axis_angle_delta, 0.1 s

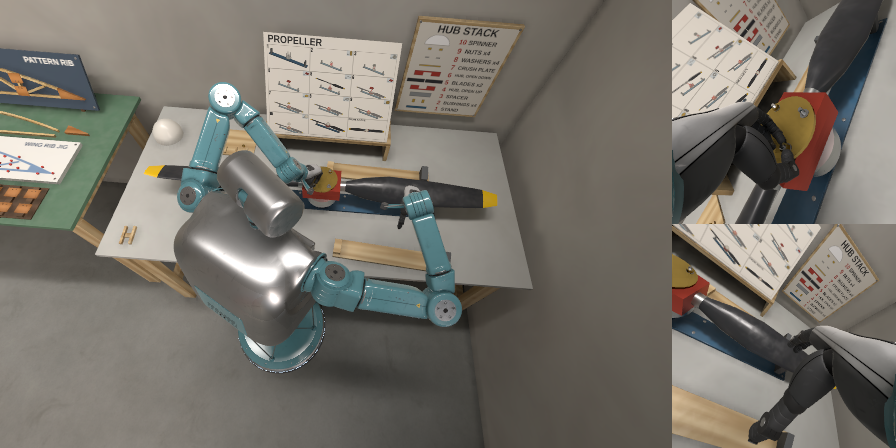R 451 -289 293, 0 0 -100, 97 26 0, 96, tips 15 -22 118, 21 115 118, 4 117 120. L 424 70 168, 0 0 -100, -100 1 0, 3, tips 18 -34 107, 19 -60 108, 6 -44 74. Base. Camera -155 -367 1199, 42 23 -88, 55 -83 4

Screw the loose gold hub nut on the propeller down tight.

right position: 0.0 0.0 0.0; thumb: 0.0 0.0 0.0
left position: 0.0 0.0 0.0; rotation: 0.00 0.00 -1.00 1.5; gripper: 0.2; thumb: 0.0 0.1 -0.1; index: 0.0 0.1 -0.1; middle: 0.0 0.0 -0.1
base: 0.0 0.0 0.0
